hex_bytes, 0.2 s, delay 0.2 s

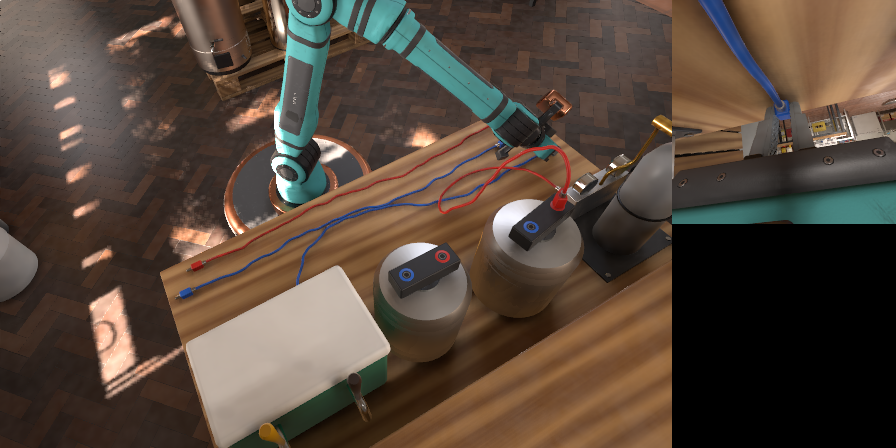R 505 875 824, 66 70 28, -38 -1 93, 16. Camera 893, -8 82 57, 100 10 0

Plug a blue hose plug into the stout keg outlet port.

7AD9D26A380D8257F7FFF
